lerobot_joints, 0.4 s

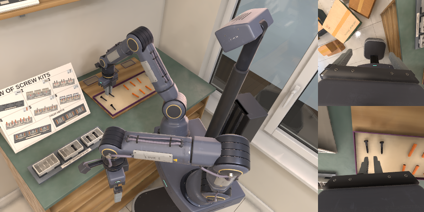R joints 28 27 -36 97 8 43 -8, 292 -563 78, 0 0 -100, -83 -56 0, 15. L joints -25 19 0 90 -18 81 29, 429 118 319, 0 0 -100, 0 -100 0, 110. Torso joints 584. Base. Camera 535 535 1135, -33 -62 -71, -93 34 13
{"right_j1.pos": 28.4, "right_j2.pos": 27.3, "right_j3.pos": -35.7, "right_j4.pos": 97.5, "right_j5.pos": 8.0, "right_j6.pos": 42.6, "right_j7.pos": -7.6, "right_grip.pos": 13, "left_j1.pos": -25.0, "left_j2.pos": 18.7, "left_j3.pos": -0.3, "left_j4.pos": 89.5, "left_j5.pos": -18.2, "left_j6.pos": 80.9, "left_j7.pos": 29.0, "left_grip.pos": 100, "t1.pos": 584.2, "forward.pos": 0.0, "left.pos": 0.0, "turn_left.pos": 0.0}

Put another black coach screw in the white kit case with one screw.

{"right_j1.pos": 37.5, "right_j2.pos": 30.4, "right_j3.pos": -33.0, "right_j4.pos": 93.5, "right_j5.pos": 11.1, "right_j6.pos": 42.4, "right_j7.pos": -16.1, "right_grip.pos": 13, "left_j1.pos": -25.0, "left_j2.pos": 18.7, "left_j3.pos": -0.4, "left_j4.pos": 89.5, "left_j5.pos": -18.3, "left_j6.pos": 80.9, "left_j7.pos": 29.0, "left_grip.pos": 100, "t1.pos": 584.3, "forward.pos": 0.0, "left.pos": -0.1, "turn_left.pos": 0.0}
